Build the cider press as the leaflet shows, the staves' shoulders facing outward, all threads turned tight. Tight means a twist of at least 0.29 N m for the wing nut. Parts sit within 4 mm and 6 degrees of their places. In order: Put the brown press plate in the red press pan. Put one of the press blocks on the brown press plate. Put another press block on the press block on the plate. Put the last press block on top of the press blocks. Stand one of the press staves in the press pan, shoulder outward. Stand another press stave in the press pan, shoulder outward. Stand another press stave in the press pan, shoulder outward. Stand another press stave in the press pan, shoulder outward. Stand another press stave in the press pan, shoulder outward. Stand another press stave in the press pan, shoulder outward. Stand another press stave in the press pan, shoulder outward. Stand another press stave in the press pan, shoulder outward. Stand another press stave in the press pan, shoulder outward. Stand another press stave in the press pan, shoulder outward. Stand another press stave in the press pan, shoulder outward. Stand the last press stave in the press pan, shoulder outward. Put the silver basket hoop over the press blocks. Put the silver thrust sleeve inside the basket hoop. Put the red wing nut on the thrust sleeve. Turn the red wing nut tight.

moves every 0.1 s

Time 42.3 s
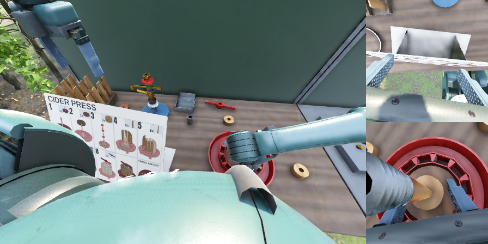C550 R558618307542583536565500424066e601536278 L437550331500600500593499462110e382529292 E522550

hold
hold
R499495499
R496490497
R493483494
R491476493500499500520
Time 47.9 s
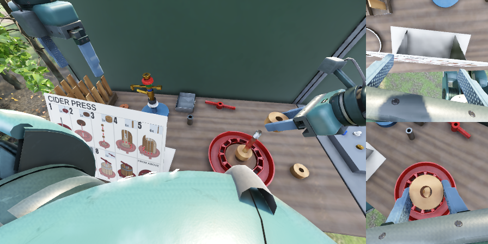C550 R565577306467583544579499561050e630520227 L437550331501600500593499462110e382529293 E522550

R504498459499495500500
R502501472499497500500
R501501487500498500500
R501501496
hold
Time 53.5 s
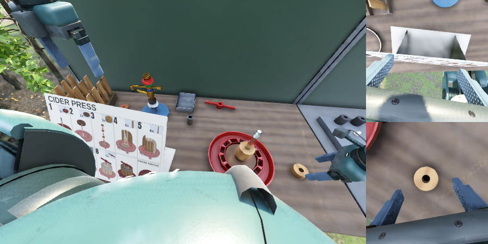C550 R617623293483597519576500564085e634540214 L437550331500600500593499462110e382529293 E522550

R498507502
R496515503
R495523504
R494526505500500500480
R495521504
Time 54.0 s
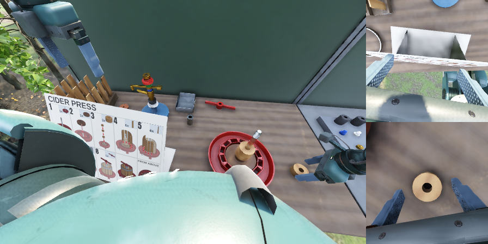C550 R614634295483597519576500565078e634542220 L437550331500600500593499462110e382529292 E522550

R497514503500500500460
R499507501501500500460
R500502500501500500460
R500500500500500500460
R500500500500500500490
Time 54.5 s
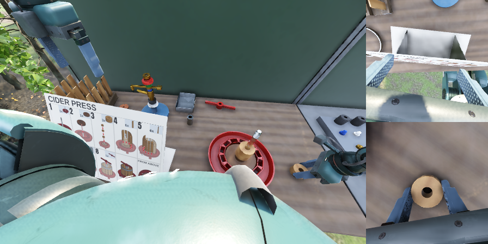C550 R614636296483597520576500565049e634543222 L437550331500600500593499462110e382529293 E522550

R500500500500500500490
R500499500500500500490
R500495500
R499489500
R494478501
R487469501
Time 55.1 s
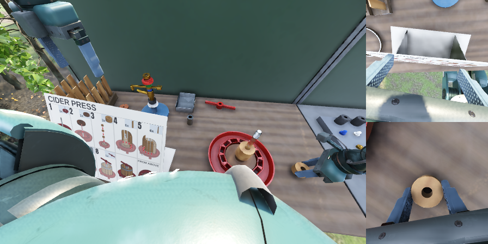C550 R613631296483597520576500565049e634542220 L437550331500600500593499462110e382529292 E522550

R476461502
R465457503
R459454503
R457453503
R457454503e496480516
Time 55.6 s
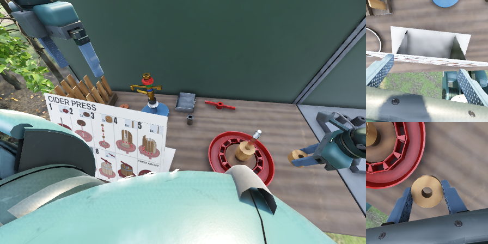C550 R595607298484597520576499564049e634535220 L437550331500600500593499462110e382529293 E522550

R456454503
R457454503
R457454504
R457458504
R459464503e486474526
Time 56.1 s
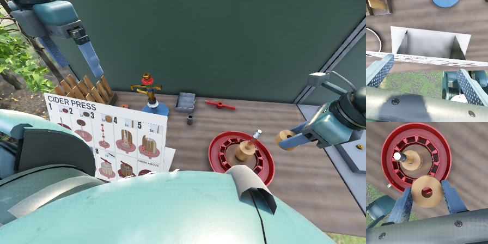C550 R571582299484597520577499564049e630522232 L437549331500600500593499462110e382529293 E522550

R467475502e487478520
R478487502e492487513
R489495501
hold
hold
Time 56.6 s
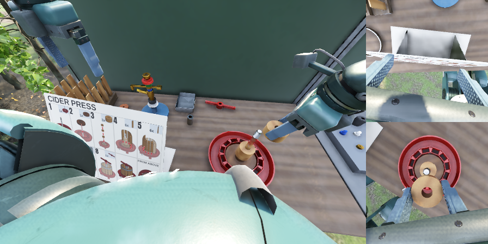C550 R561575300484597520577500564049e625515239 L437549331500600500593499462110e382529293 E522550

hold
R495502508
R491505514
R490509515
R492513512
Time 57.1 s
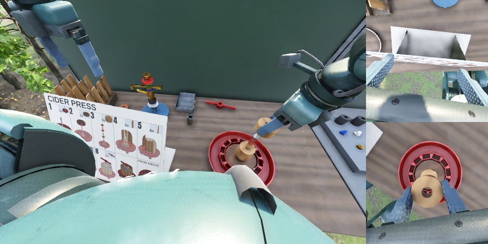C550 R557578305484597520576500564049e623515245 L437549331500600500593499462110e382529292 E522550

R496514506
R499516501
R500521500
R500526500
R500532500e500511507
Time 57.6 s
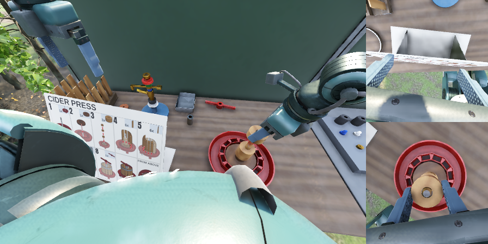C550 R556590306484597520577500564049e623520249 L437549331500600500593499462110e382529292 E522550

R500535500e500511507
R500530500
R500522500
R500515499
R500509500
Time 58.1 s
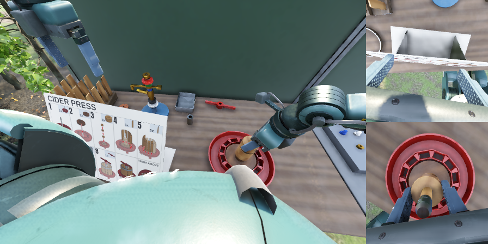C550 R556603306484597520576500565049e622525252 L437549331500600500593499462110e382529292 E522550

R500504500
hold
hold
R500500500500500500517
hold
R501499500
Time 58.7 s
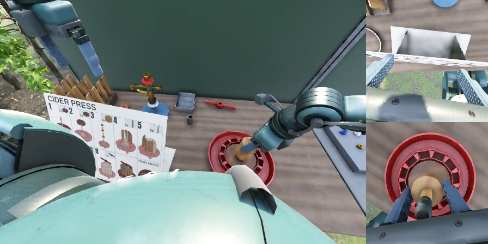C550 R556603306484597520576500564058e622526252 L437549331500600500593499462110e382529293 E522550

hold
hold
hold
R500495499 L503502508500494500460
R502489498 L507505518500487500460
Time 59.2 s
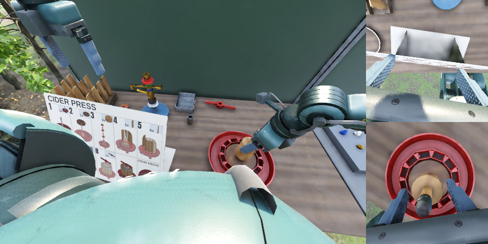C550 R557601306484597520576500564066e623525252 L438550334501600499595499469101e383528293 E522550

R504481496 L512509532500478500460e512484515
R506473494500501500500 L515513542500470500460e517486523
R511466491500504500500 L515516547501465500460e520489526
R518463488500508501500 L514516546501463500460e521487523
R530467482500514501500 L511515543501462500466
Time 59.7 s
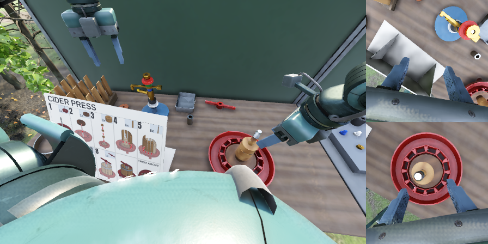C550 R564585301485596522582500557066e626520241 L446558357500600499596500529056e392520304 E522550

R540473476499519500500 L507515540501461500500
R547479473499523500500 L503515535501461500500
R552483471500526500500e509512441 L500514532501461500500
R553485470499526500500 L496513528502462500500e511503512
R552485469499526500500 L492513524501462500500e508506510
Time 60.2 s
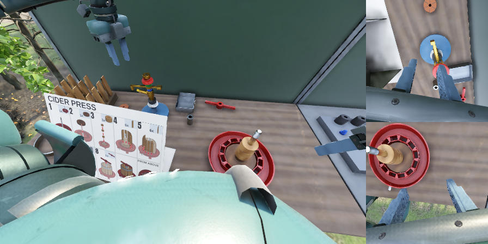C550 R590574286495596526599501515066e632525210 L446566375500600500552500586036e402517313 E522550

R553485469499526499500 L489513520501461500500e505506507
R553485469499526499500 L486512516501461500500e502508505
R552485470499526500500 L482512512501462500500
R547486472499524500500 L479513509501462500500
R537490479499518499500 L475513505501461500500
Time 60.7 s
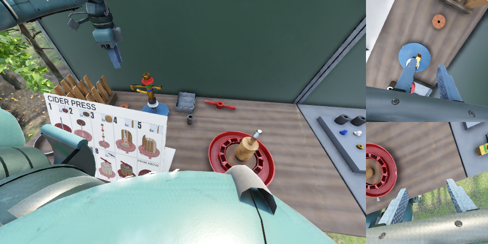C550 R617565270507597525595501470066e630540189 L437573382500600500481500598036e402521315 E522550

R524494487499512499500 L472514500500462500500
R512497494 L467516496500461500500
R504499498500502499500 L465516493500462500500
L462516489500462500500
R500500500 L459518485500462500500
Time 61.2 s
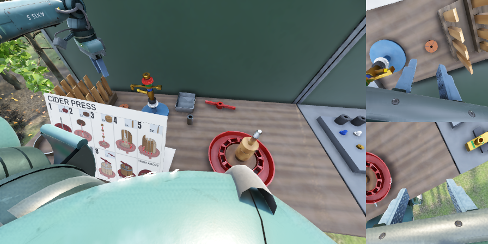C550 R621564267510597524593500462066e629543187 L418581378500600500420500560036e393527309 E522550

L456520481500462500500e476525476
L454521479500464501500
L460522481500470501500
L471521485501478500500
L483518490500487500500
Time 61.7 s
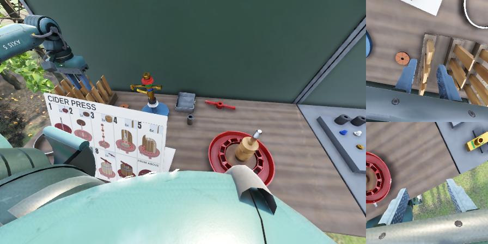C550 R621564267510597524593500462066e629543187 L398592369500600500401500511036e383539296 E522550

L493513496500495500500
L498507500
hold
hold
hold
L501505500
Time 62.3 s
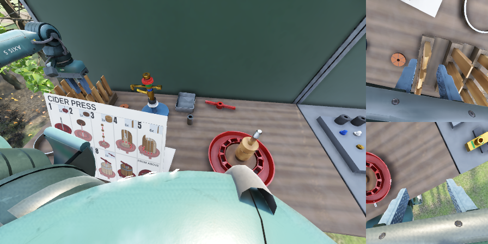C550 R621564267510597524593500462066e629543187 L396596368500600500400500506036e382540294 E522550

L502511500
L502517500
L501519500500500500484
L500516500
L500511500500500500470
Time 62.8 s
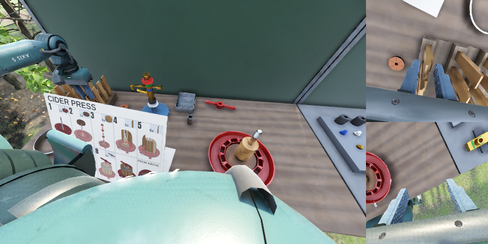C550 R621564267510597524593500462066e629543187 L397604368500600500400500506021e382541295 E522550

hold
L501501500
hold
L500499500
L500495500
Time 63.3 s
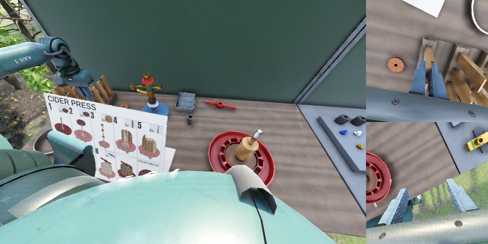C550 R621564267510597524593500462066e629543187 L397605368500600500400500506007e382541295 E522550

L500488500
L500478500
L501470500
L507470499500501500500
L516474496500504500500
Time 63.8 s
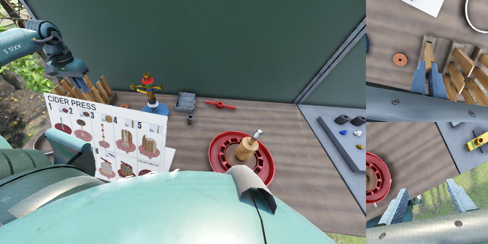C550 R621564267510597524593500462066e629543187 L398593368500600500400500507007e382540294 E522550

L533482493499508500500
L547489490500512500500
L556494487500514500500
L559496486500515500500
L561497486500515500500e512486517
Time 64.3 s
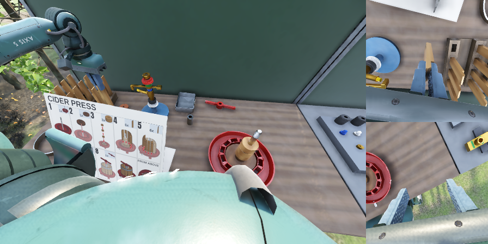C550 R621564267510597524593500462066e629543187 L423587362499600500404499529007e384538298 E522550

L562497486500515499500
L561497486499515499500
L561498486499516499500
L562497487500516499500
L562497486500515499500e532481528
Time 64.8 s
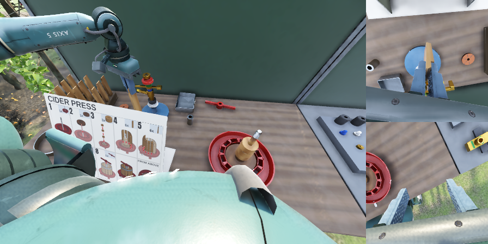C550 R621564267510597524593500462066e629543187 L457585354500600500417500556007e395529311 E522550

L562497486500515500500
L561497486500516500500
L561497486500516499500
L561496486500515499500e547486522
L560497486500515499500e551487519
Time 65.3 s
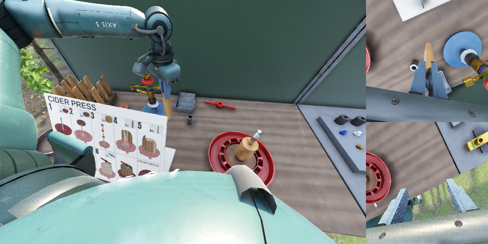C550 R621564267510597524593500462066e629543187 L491584346499600500437500577007e419520325 E522550

L561497487500515500500
L561497487500515500500
L561497486500515499500
L561496486500515499500
L560497486500516499500
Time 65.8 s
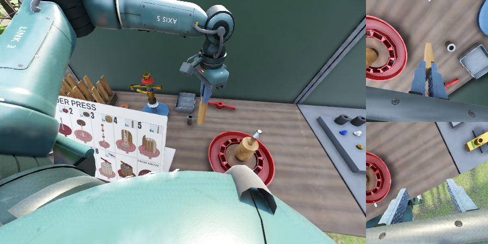C550 R621564267510597524593500462066e629543187 L524582337499600500462500592007e450518332 E522550

L559497486500515499500e557500495
L558498485500514500500
L549503483501512500500
L536509481501509499500
L521515481500505499500
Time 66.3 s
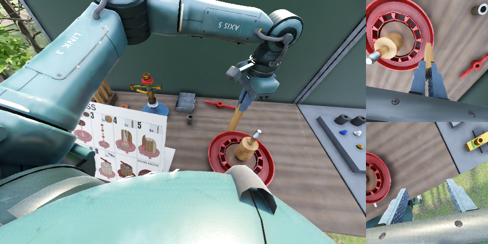C550 R621564267510597524593500462066e629543187 L552583328499600500485500599007e477520327 E522550

L509519482
L503516487
L501509494
L500504498
hold
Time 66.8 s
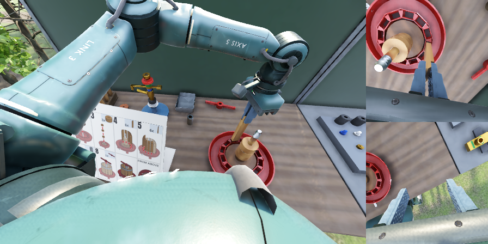C550 R621564267510597524593500462066e629543187 L555590322500600500487500599007e481523327 E522550

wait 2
L500501500
L499502501
hold
L500501500
L500503500
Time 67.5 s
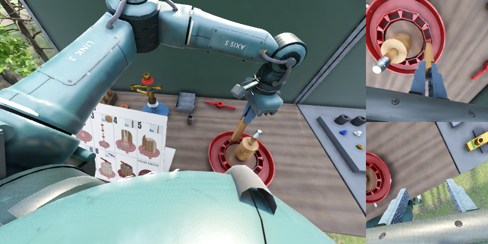C550 R621564267510597524593500462066e629543187 L555591322500600500487500599007e481523327 E522550

L500505500
L500506500
L500506500
L500505500
L500505500
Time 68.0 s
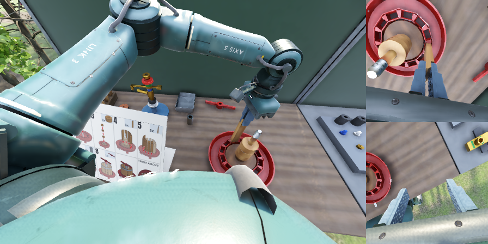C550 R621564267510597524593500462066e629543187 L555594322500600500487500599007e481525327 E522550

L500505499
L500506499
L500506500
L500505500
L500504500500500500515
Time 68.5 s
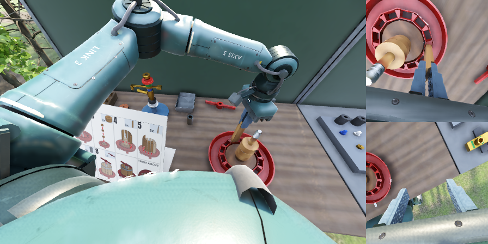C550 R621564267510597524593500462066e629543187 L555597322500600500487500599007e481526327 E522550

hold
hold
hold
hold
hold
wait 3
